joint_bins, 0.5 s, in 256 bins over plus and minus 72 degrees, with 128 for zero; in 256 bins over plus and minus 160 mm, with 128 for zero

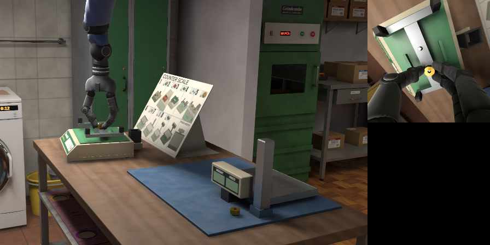R joints 105 -3 -134 96 -44 11 -134, 697 131 116, -1 0 -100, 79 -62 -1, 16, tips 0 -21 177, 15 16 178, -15 19 178. Torso joints 900. Base. Camera 44 -1461 493, 53 82 -21, 85 -53 3

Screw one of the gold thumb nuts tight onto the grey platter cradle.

117 136 144 125 109 120 217 0 128 145 120 128 116 122 128 113 123 129 128 128 128
